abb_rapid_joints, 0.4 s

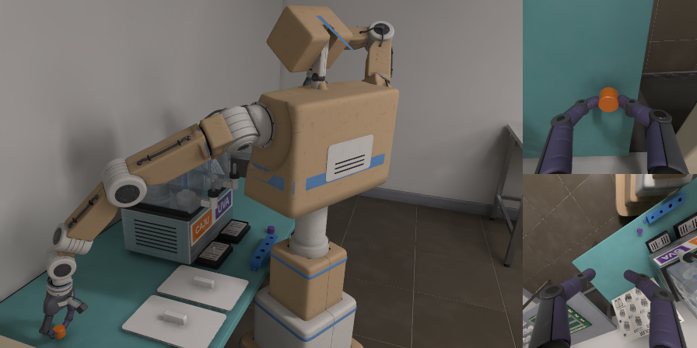R joints 150 43 -128 115 -78 35 69, 349 -330 474, 9 -1 -100, 10 99 0, 42, tips 0 -30 146, 0 29 147. L joints 48 65 -122 41 -9 22 38, 256 704 34, 18 10 -98, -50 87 0, 22, tips 0 18 145, 0 -21 146. Torso joints 590. Base. Camera -782 887 868, 70 -61 -37, -64 -76 3
T_ROB_R: MoveAbsJ [150.0,42.7,-128.0,115.2,-77.5,34.9,68.8], vmax, fine, tool0;
T_ROB_R: g_MoveTo 41.7;
T_ROB_R: Set_thumb [0.0,-29.6,146.0];
T_ROB_R: Set_index [0.0,28.7,146.8];
T_ROB_L: MoveAbsJ [48.0,64.6,-122.0,41.1,-9.4,22.5,38.0], vmax, fine, tool0;
T_ROB_L: g_MoveTo 22.4;
T_ROB_L: Set_thumb [0.0,18.0,145.0];
T_ROB_L: Set_index [0.0,-21.0,146.1];
Set_torso [589.7];
Set_base [0.0,0.0,0.0];

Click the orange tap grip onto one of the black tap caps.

T_ROB_R: MoveAbsJ [150.0,42.7,-128.1,115.1,-77.5,34.9,68.7], vmax, fine, tool0;
T_ROB_R: Set_thumb [0.0,-29.3,145.7];
T_ROB_R: Set_index [0.0,29.0,146.9];
T_ROB_L: MoveAbsJ [72.8,75.9,-123.3,62.0,-30.4,11.9,27.9], vmax, fine, tool0;
T_ROB_L: g_MoveTo 7.4;
T_ROB_L: Set_thumb [0.0,-10.7,129.7];
T_ROB_L: Set_index [0.0,22.5,120.5];
